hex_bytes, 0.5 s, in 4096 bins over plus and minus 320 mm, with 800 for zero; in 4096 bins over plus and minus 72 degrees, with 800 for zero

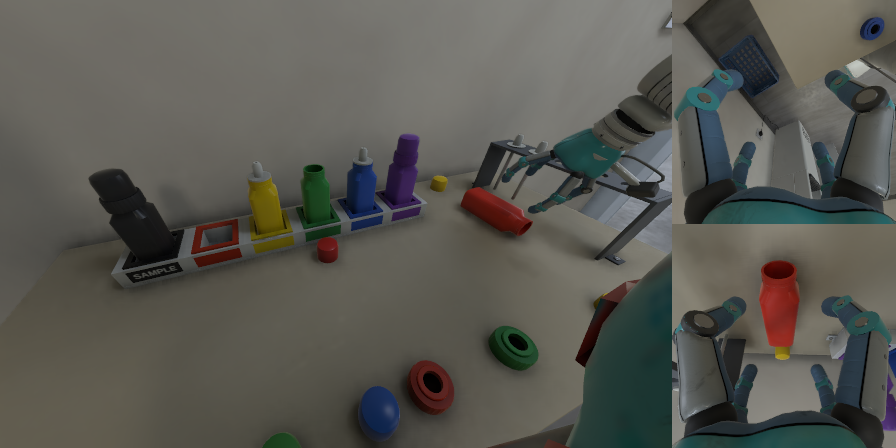R 401 223 402, -17 91 38, -91 -30 30, 94, tips 0 -54 123, 54 0 123, 0 54 123, -53 0 124. L -425 13 -57, 0 100 -1, 81 1 59, 100, tips 0 57 123, 57 0 123, 0 -57 123, -57 0 123. Base. Head -36 38. Camera 339, 0 62 79, 100 0 0

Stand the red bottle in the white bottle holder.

7F37DC862800800800409800800800800800800800800800800800800800800800800800800342800800800800800800800800800800800800800800800800800
